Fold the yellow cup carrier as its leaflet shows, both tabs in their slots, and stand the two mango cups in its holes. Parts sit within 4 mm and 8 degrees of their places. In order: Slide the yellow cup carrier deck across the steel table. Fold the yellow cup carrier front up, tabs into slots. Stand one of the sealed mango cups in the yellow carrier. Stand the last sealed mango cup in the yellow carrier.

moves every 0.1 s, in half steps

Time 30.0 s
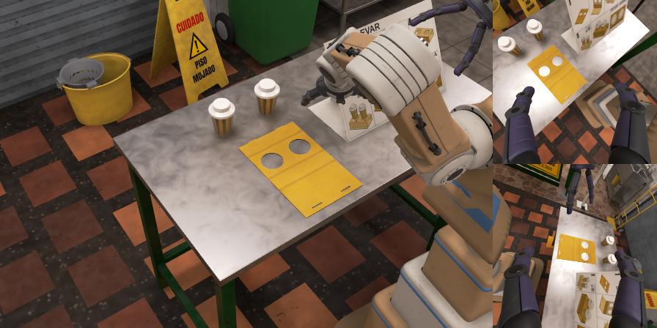C547 R608674500426563476445466576126t500426646i500574647e712605513 L554694477514583554599489490126t500575646i500426647e552608389

R504498499 L504498499
B500502504
B502507513
L499496496 B504514526
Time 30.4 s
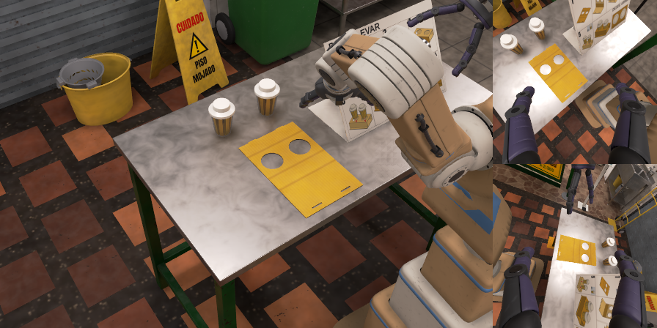C547 R606674498427563474444466575126t500426646i500574647e710605514 L552694475513583554599489493126t500575646i500426647e551608388

R495498497 L495498497 B504521539
B505528552
B507533561
B507536569
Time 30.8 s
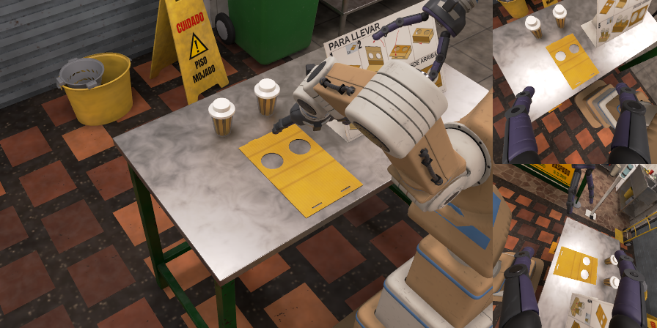C547 R584674486432563463432466565126t500426646i500574647e687605518 L535694454504583556599489509126t500575646i500426647e549608370

B507540575
B507541576
B508541576
B507539573
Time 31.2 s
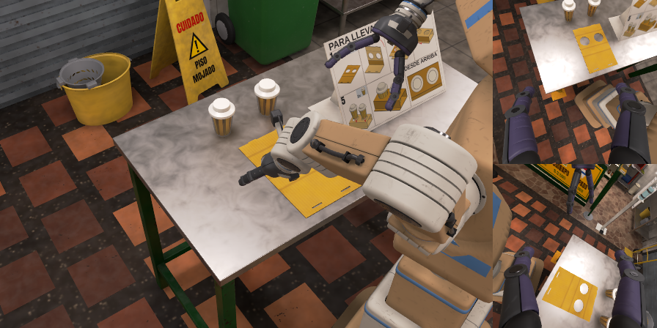C547 R559674464442564449419466548126t500426646i500574647e653605518 L518694422492583555594489531126t500575646i500426647e550608343

B507537569
B506532560
B505527550
B504521539
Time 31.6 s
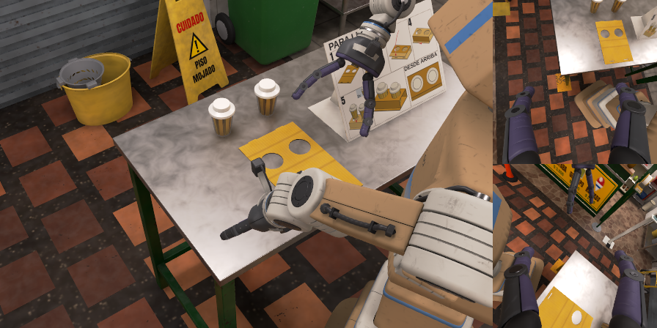C547 R543674444452564440412466534126t500426646i500574647e625605513 L510694395482583553588489546126t500575646i500426647e556608322

B503514527
B502506512
hold
hold
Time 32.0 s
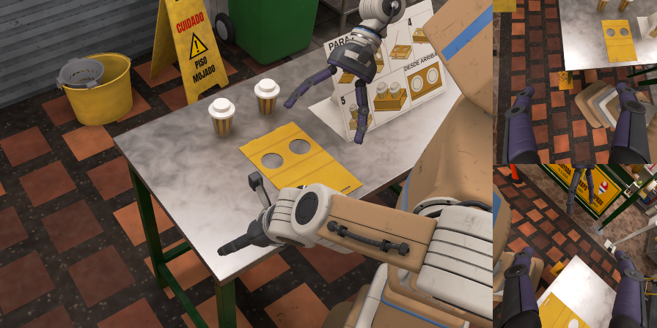C547 R541674440454564438411466531126t500426646i500574647e618605511 L509694390481583552586489549126t500575646i500426647e558607317

hold
hold
hold
hold
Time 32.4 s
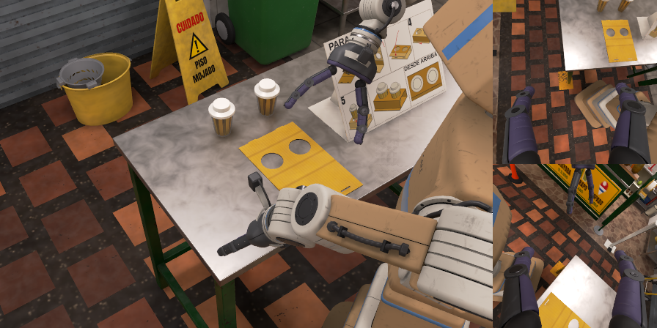C547 R541674440454564438411466531126t500426646i500574647e617605511 L509694390481583552586489549126t500575646i500426647e558608317

hold
hold
R504504501e492516517 L504504501e490516489
R504516499e485544536 L502516500e482540474
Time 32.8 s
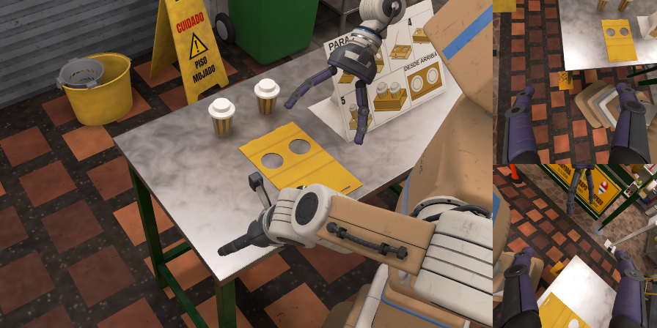C547 R541675440454563438411466531126t500426646i500574647e617606512 L509695390481583552586489549126t500575646i500426647e557609316

R502532500e480568547 L502530500e480560472
R502542502e476578546 L502542500e488554489
R502552502e472584542 L502552502e499528522
R504548501e476576532 L504548501e509516535
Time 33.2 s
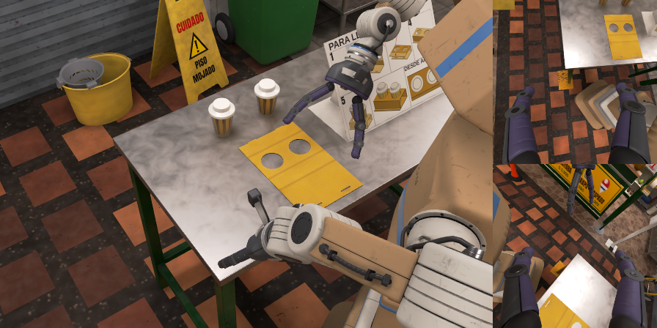C547 R541685440454564438411466531126t500426646i500574647e612622522 L509705390481583552586489549126t500575646i500426647e555619314

R504540501e483568523 L504540501e507524523
R504534499e486560518 L502534500500500500500e503534508
R502540500e482566519 L502538500e497540505
R502540500e484566516 L500538500e496542503
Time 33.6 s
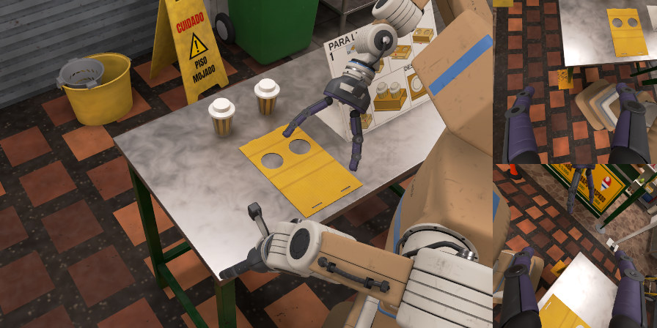C547 R541694440454563438411466531126t500426646i500574647e609636526 L509714390481583552586489549126t500575646i500426647e556625317

R502540500e482568517 L500540502e494542503
R504538499e482568517 L502540502500500498500e495542505
R504536501e480572517 L504540499e497542505
R504526501e482570515 L502530500e503540504
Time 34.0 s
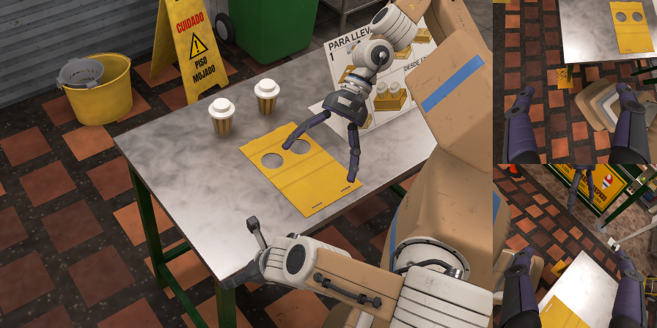C547 R541702440454564438411466531126t500426646i500574647e605650530 L509723390482583552586488549126t500575646i500426647e556634318

R504514499e480556513 L502516502e503526504
Re485530508 Le498510502
L502498500
hold
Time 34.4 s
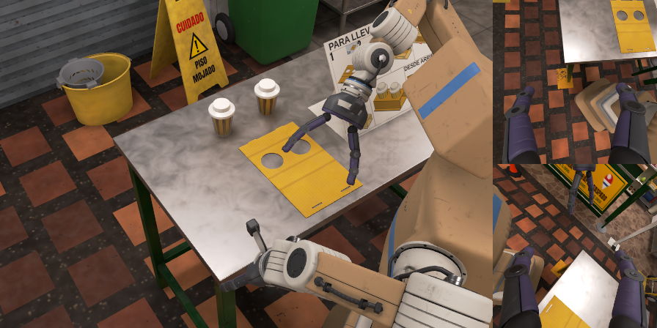C547 R541703440454563438411466531126t500426646i500574647e602658531 L508724391482583552586488549126t500575646i500426647e557638317

R502500502
Rt500501500i500499500 Lt500499500i500501500
R503504510498506498500t500512500i500488500 L502500502504498497500t500488500i500512500
R503514520497518494500 L503506504511496492500e474528469
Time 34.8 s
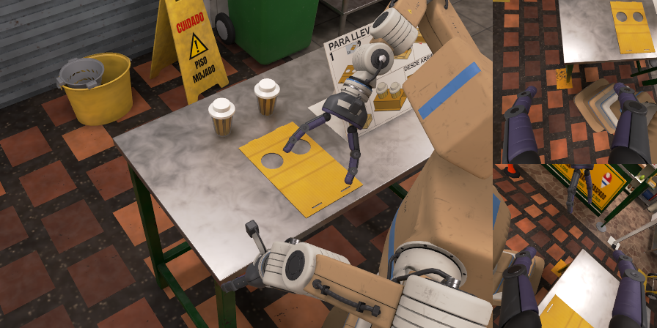C547 R541704442453563439412467534118t500433647i500567647e602658532 L508725391482583554585486550118t500568647i500433647e556638317

R502530540494534489500t500511499i500489499 L503516508522492485500t500489500i500511500e456556443
R498546561492552485500t500507499i500490499 L505530509533488475500t500493500i500511500e449572438
R499562579491566479500t500506500i500489500 L515542518541486464500t500494500i500511500e445560465
R498570591491576475500t500505500i500488500 L526548527549484457500t500495500i500511500e440580460
